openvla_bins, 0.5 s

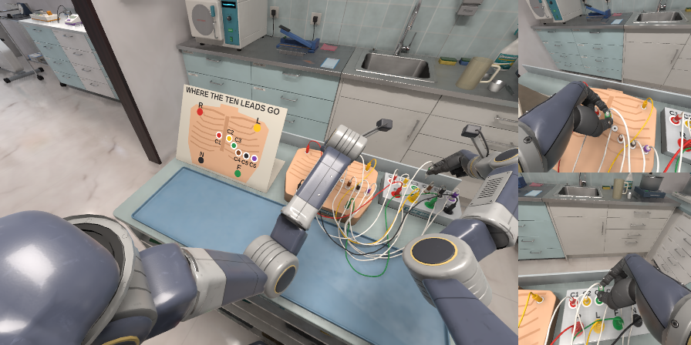R 539 -11 677, -33 31 89, 77 -46 44, 0, tips 12 34 125, 16 55 126, 6 45 63, -10 43 56, -22 42 51. L 277 -42 693, 49 52 70, 21 71 -67, 0, tips 15 -35 124, 17 -56 125, 6 -45 62, -10 -43 56, -22 -42 51. Base. Camera 618, 0 -70 -71

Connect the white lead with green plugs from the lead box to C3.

131 149 157 134 123 134 0 128 122 130 127 135 131 128 128 128 128 128 128 128 128 128 137 154 160 126 134 114 0 127 134 130 127 122 130 128 128 129 128 128 128 128 128 129 128 128 128
